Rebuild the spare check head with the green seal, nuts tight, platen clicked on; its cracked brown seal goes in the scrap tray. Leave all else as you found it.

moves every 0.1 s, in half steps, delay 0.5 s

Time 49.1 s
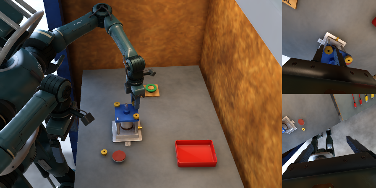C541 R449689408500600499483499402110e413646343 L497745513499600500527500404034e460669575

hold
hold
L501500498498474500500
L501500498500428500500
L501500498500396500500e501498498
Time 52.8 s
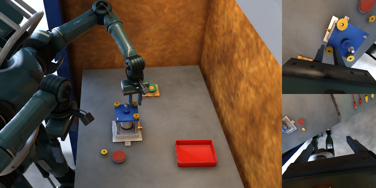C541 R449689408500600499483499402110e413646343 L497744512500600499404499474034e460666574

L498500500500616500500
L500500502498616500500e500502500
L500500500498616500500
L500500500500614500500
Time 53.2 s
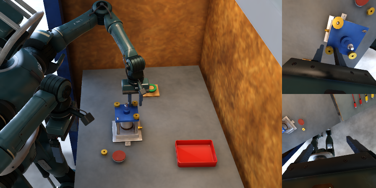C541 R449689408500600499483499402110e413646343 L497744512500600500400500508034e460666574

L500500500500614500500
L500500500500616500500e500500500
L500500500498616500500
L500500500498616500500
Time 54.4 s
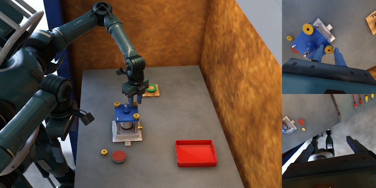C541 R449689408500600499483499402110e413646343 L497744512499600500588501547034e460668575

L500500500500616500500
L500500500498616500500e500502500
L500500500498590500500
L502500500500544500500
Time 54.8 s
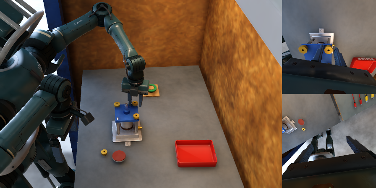C541 R449689408500600499483499402110e413646343 L497744512499600499594501465034e460669575

hold
L500500500
hold
hold
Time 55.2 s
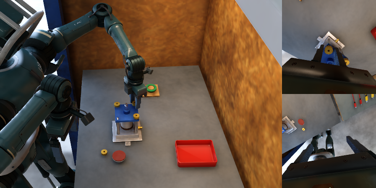C541 R449689408500600499483499402110e413646343 L497744512499600499536500407034e460669575

L500500500500500500466
hold
hold
hold
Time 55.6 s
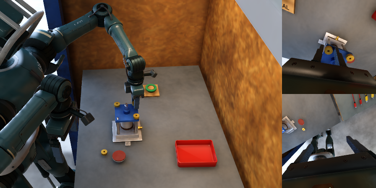C541 R449689408500600499483499402110e413646343 L497744513499600500526500403034e460669575

L500500498500492500500
L500500498500452500500
L500500498500410500500e500498500
L501500498500390498500
L501500498500384500500e500492498
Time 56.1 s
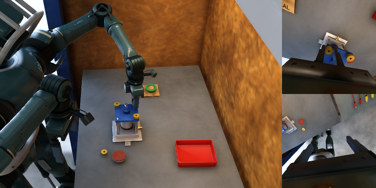C541 R449689408500600499483499402110e413646343 L497744513499600500526500403024e460669575

L501500498500382500500
L501500498500384500500
L501500498500384500500
L501500498502384500500e503492495
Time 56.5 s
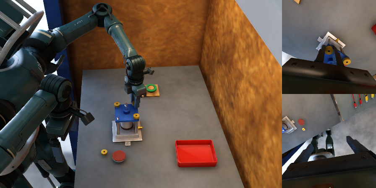C541 R449689408500600499483499401110e413646343 L497744513499600500564500423024e460669575

L503500497502384500500
L503500497500384500500
L503500497500382498500
L503500497501382498500e501494498
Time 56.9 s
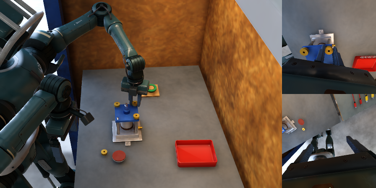C541 R449689408500600499483499402110e413646343 L497744513499600499600501509024e459669575

L503500497501384498500
L503500497500384500500
L504500499500384500500e501496498
L504502499500384500500
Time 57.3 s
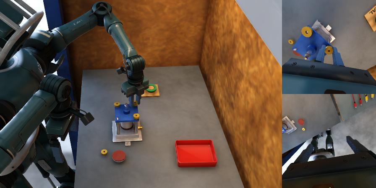C541 R449689408500600499483499402110e413646343 L497744513499600500567501575024e460668575

L504502499502382500500
L504502499502382500500e501494498
L504502499502384500500
L502502500502384500500
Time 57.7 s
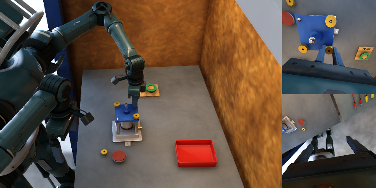C541 R449689408500600499483499402110e413646343 L497744513499600499477500597024e460667575

L502502500502384500500e501496498
L502502500500392500500
L502502500500432500500
L502502500500474500500
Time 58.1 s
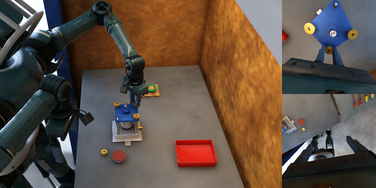C541 R449689408500600499483499402110e413646343 L497744513499600499411499546024e460666574

hold
hold
hold
L502502500500500500511
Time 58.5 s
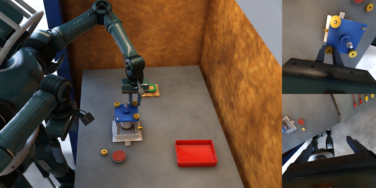C541 R449689408500600499483499402110e413646343 L497744513499600499402499479023e460666574

L502500500
hold
hold
hold
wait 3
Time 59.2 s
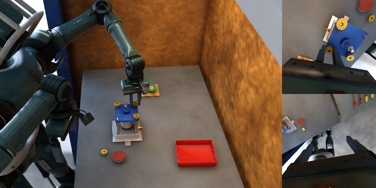C541 R449689408500600499483499402110e413646343 L497744513499600499403499474023e460666574

L500500500500526500500
L500500500500570500500
L500500500500602500500e500498500
L500500500500614500500
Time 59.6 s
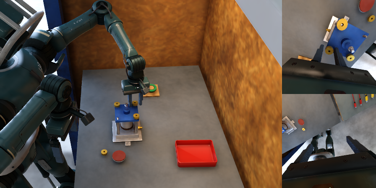C541 R449689408500600499483499402110e413646343 L497744512499600499403499474034e460666574

L500500500500616500500
L500500500498616500500
L500500500498616500500e499500502
L500500500498616500500
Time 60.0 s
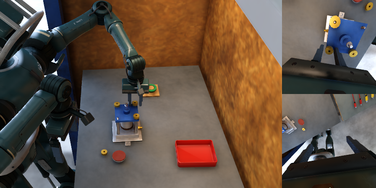C541 R449689408500600499483499402110e413646343 L497744513499600499402499518034e460666574

L500500500500616498500
L500500502500614498500e497500503
L500500500498614500500
L500500498498616500500
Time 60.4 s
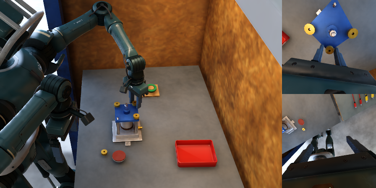C541 R449689408500600499483499402110e413646343 L497744513499600499450500586034e460667574

L500500500500616500500
L500500502500616500500e500498500
L500500500500614500500
L500500500498614500500
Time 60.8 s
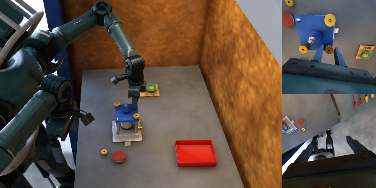C541 R449689408500600499483499402110e413646343 L497744512499600499532501595034e460667575

L500500500498616500500
L500500502500616500500e500500500
L500500500500616500500
L500500498500616500500
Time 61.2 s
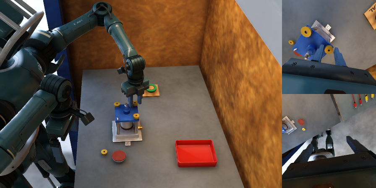C541 R449689408500600499483499402110e413646343 L497744513500600500593501538034e460668575

L500500500500614500500e500500500
L500500500498616500500
L500500500498590500500
L500500500500544500500
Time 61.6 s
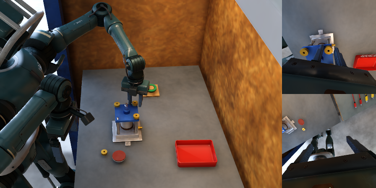C541 R449689408500600499483499402110e413646343 L497744512499600500584500445034e460669575

L500500500
hold
hold
L500500500500500500466
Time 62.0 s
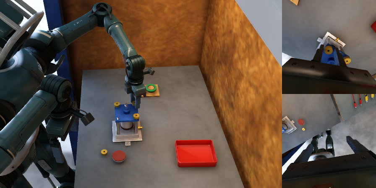C541 R449689408500600499483499402110e413646343 L497744512499600499531499405034e459669575

hold
hold
hold
hold
hold
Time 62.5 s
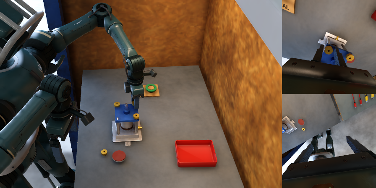C541 R449689408500600499483499402110e413646343 L497744512499600499525500403034e460669575

L501498498
L501494498
L501490498500474500500
L501490498500428500500e500494500
L501490498500396500500e500488498
L501490498500386500500e500488498
L501490498502384500500
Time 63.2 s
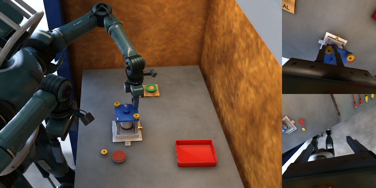C541 R449689408500600499483499402110e413646343 L497744513499600500525500403023e459669575

L501490498502384500500
L501490498500384500500
L501490498500384500500e500492498
L501490498502384500500e501486496
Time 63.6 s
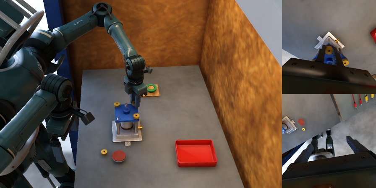C541 R449689408500600499483499402110e413646343 L497744513499600499572500431023e459668575

L503492497502384500500
L503492497500384500500
L503492497500384498500
L503492497502384500500e501492498
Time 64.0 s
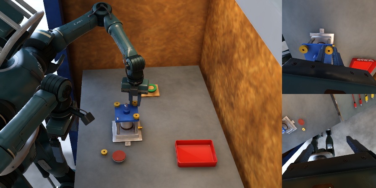C541 R449689408500600499483499402110e413646343 L497744513499600499600501510023e459668575

L503492497502384500500e503490495
L504492499501384498500e500490498
L504492499501384498500e500492498
L504492499502382500500e500490498
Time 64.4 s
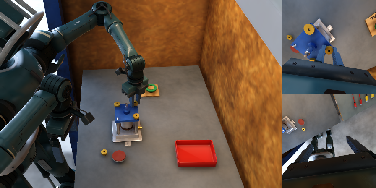C541 R449689408500600499483499402110e413646343 L497744513499600499558501581023e459668575

L504492499502384500500
L502494500502384500500
L502498500502384500500
L502500500502384500500e501494498
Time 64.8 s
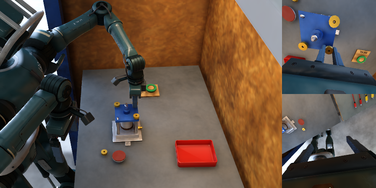C541 R449689408500600499483499402110e413646343 L497744513499600499477501597023e459666575

L502500500500384500500
L502500500500410500500
L500500500500456500500
hold
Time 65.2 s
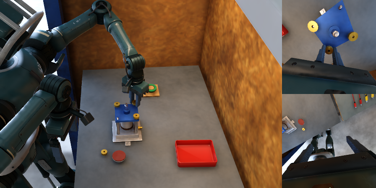C541 R449689408500600499483499402110e413646343 L497743513499600499411500546023e460666574

hold
L500488500500508500500
L502476501500522500500
L507466513500556500500e489488507
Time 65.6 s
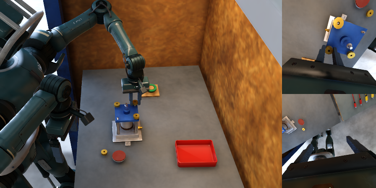C541 R449689408500600499483499402110e413646343 L497743512499600499403499476023e460665574

L515464527500590500500e484490512
L524472542500606500500
L530488550500608500500
L531514554500610500500
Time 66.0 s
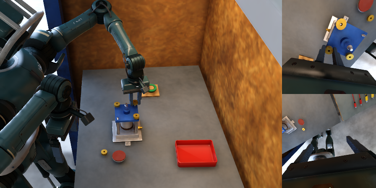C541 R449689408500600499483499402110e413646343 L497741512500600499402500479023e459664575

L531538554500610500500
L527560547500610500500e497520507
L521572538500610500500
L515582527500610500500
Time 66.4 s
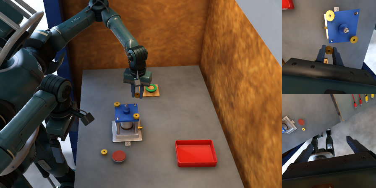C541 R449689408500600499483499402110e413646343 L502735520500600499414500551023e455665578

L511586520498610500500
L508586515498610499500
L504584509498608499500e517524486
L503572503500610498500
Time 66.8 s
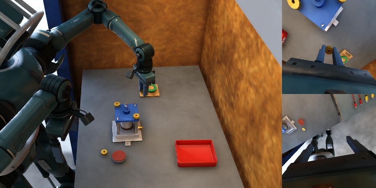C541 R449689408500600499483499402110e413646343 L507744530499600499468500595023e455670580

L502558501500604498500
L500542500500570500500
L498528500500534500500
L500514500500512500500
